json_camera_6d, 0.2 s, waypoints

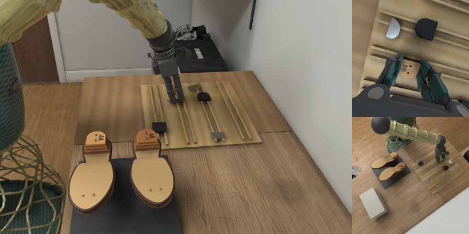R -1 -84 1192, 23 77 60, 12 59 -80, 43. Base. Camera 655, 3 -82 -58
{"arm": {"position": [-0.001, -0.084, 1.192], "rotation": [0.966, -0.256, -0.040, 0.122, 0.588, -0.800], "gripper": 0.043}, "base": [0.000, 0.000, 0.000]}

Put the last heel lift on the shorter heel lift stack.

{"arm": {"position": [-0.001, -0.086, 1.191], "rotation": [0.966, -0.256, -0.040, 0.123, 0.590, -0.798], "gripper": 0.033}, "base": [0.000, 0.000, 0.000]}
